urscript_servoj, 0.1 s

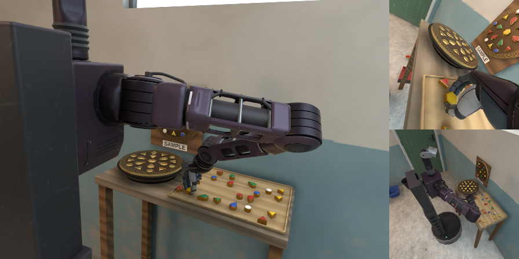R joints 81 76 -119 134 34 -33 40, 347 -179 21, 1 0 -100, 73 69 1, 25, tips 13 23 103, 20 60 105, 5 60 104, -8 34 55, -18 33 49. Torso joints 678. Base. Camera -351 -411 422, 92 31 -25, 33 -94 7
servoj([1.4056, 1.3230, -2.0740, 2.3470, 0.5946, -0.5794, 0.6992])
rq_move(176)
set_thumb([0.013, 0.023, 0.103])
set_index([0.020, 0.060, 0.105])
set_middle([0.005, 0.060, 0.104])
set_ring([-0.008, 0.034, 0.055])
set_little([-0.018, 0.033, 0.049])
set_torso([0.678])
set_base([0.000, 0.000, 0.0000])

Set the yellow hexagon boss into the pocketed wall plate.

servoj([1.4151, 1.3198, -2.0768, 2.3488, 0.6149, -0.5903, 0.6891])
rq_move(255)
set_thumb([0.014, 0.032, 0.100])
set_index([0.019, 0.054, 0.104])
set_middle([0.005, 0.054, 0.103])
set_ring([-0.008, 0.034, 0.054])
set_little([-0.017, 0.033, 0.048])
set_base([0.000, 0.000, -0.0001])
